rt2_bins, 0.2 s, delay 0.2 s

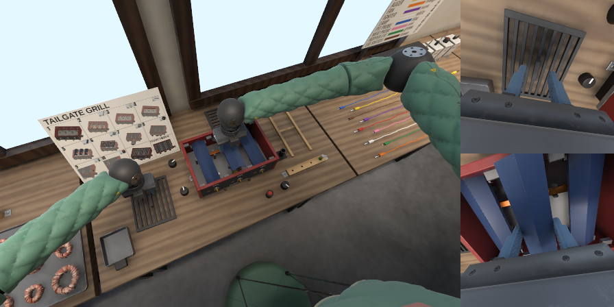R 703 -12 163, -1 0 -100, -2 -100 0, 55. L 684 345 73, 0 0 -100, -5 -100 0, 40. Base. Camera 330 186 905, 41 -23 -88, -41 -91 4

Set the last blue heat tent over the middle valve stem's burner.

0 127 128 118 128 128 128 150 128 128 128 128 128 128 161 128 128 128
